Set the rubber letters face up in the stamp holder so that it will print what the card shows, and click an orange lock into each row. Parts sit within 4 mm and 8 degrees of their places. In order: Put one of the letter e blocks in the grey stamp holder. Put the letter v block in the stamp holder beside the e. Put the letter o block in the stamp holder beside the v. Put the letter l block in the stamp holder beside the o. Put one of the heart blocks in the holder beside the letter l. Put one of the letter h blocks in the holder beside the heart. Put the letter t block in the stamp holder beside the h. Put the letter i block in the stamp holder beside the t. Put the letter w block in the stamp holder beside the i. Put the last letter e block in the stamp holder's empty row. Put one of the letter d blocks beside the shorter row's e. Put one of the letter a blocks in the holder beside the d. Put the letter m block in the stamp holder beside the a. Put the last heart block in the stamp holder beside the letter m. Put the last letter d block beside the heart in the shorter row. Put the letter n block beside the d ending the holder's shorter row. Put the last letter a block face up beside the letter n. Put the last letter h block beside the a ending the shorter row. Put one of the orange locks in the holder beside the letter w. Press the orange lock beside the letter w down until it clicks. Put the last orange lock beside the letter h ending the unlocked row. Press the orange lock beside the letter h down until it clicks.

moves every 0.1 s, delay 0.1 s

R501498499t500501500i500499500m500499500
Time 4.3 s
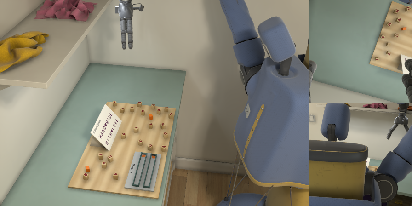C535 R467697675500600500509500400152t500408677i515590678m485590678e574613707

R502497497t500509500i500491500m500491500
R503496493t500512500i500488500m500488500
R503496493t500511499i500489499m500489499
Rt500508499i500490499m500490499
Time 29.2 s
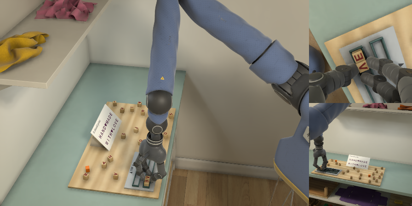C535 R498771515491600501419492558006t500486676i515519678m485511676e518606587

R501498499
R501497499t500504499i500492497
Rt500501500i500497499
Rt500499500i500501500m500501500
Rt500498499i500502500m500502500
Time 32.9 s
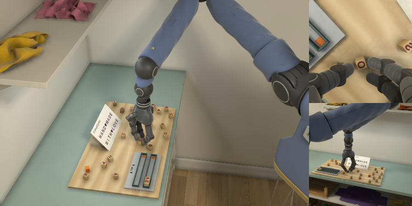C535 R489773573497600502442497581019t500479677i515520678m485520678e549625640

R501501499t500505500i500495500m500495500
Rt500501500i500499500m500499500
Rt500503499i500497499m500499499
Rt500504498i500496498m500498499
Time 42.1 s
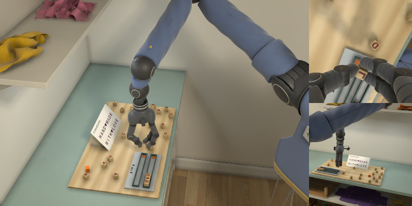C535 R493761547507600499598493521006t500484676i515508676m485517678e537620627

R513499447499494499500
R510504457498495499500
R506512472
R503516485
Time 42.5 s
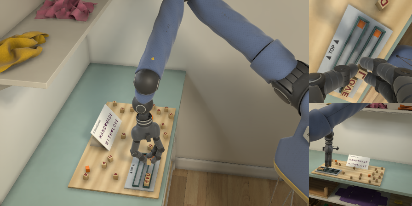C535 R497764529508600500596492528006t500484676i515508676m485517678e526615611

R500514492
R500509495499500500500i500499500m500490497
hold
R501499498
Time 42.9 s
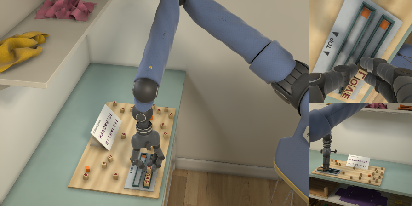C535 R496769526508600499596492528005t500484676i515507676m485516679e523617608

hold
hold
R501499500500499500500
R501501498500498499500
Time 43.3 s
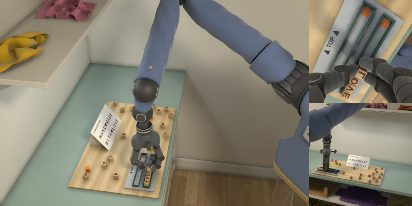C535 R496769526508600499596492528005t500484676i515507676m485516679e523617608

R501503497500498499500
R501503496
R501502496500499500500
R501502497
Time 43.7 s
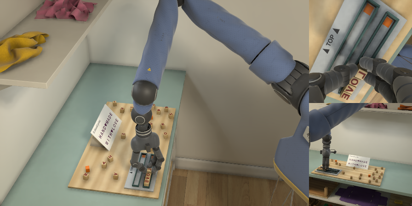C535 R496770525510600499595491530005t500484676i515507676m485516679e521617606

R501501498
hold
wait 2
Rt500503499m500496499
Rt500499500m500501500
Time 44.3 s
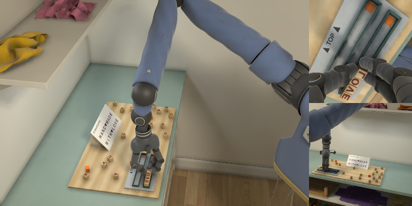C535 R496771525510600499595491531005t500484676i515507676m485516679e521617605

Rt500498500i500502500m500502500
Rt500497500i500504500m500503500
Rt500497500
hold
